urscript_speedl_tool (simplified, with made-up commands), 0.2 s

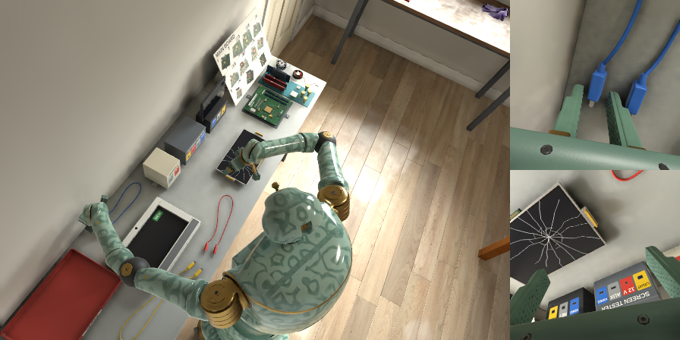R 131 1355 800, -23 94 25, -74 0 -67, 110. L -411 1506 549, -23 97 11, 88 25 -39, 27. Base. Camera 1525, 13 86 50, 99 -15 0

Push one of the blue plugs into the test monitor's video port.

right: speedl(in_tool([0.000, 0.000, 0.000, 0.00, 0.00, 0.00]), a=5)
right: rq_move(0)
left: speedl(in_tool([-0.001, 0.000, 0.007, -0.01, 0.00, 0.00]), a=5)
left: rq_move(196)
set_base([0.000, 0.000, 0.00])
